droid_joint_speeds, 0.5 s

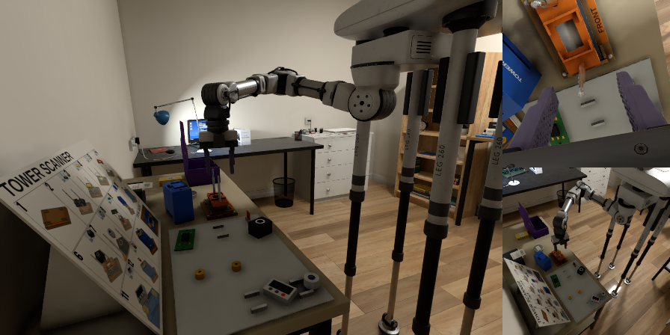R joints 73 104 -94 111 -78 81 -42, 682 -136 962, 1 1 -100, -98 20 0, 59. Torso joints 668. Base. Camera 862 607 1160, -34 -91 -24, -93 36 -3

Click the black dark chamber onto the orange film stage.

[-0.26, 0.16, 0.06, 0.32, 0.08, -0.09, 1.75, 0.46, -0.004, 0.000, 0.000, 0.000]
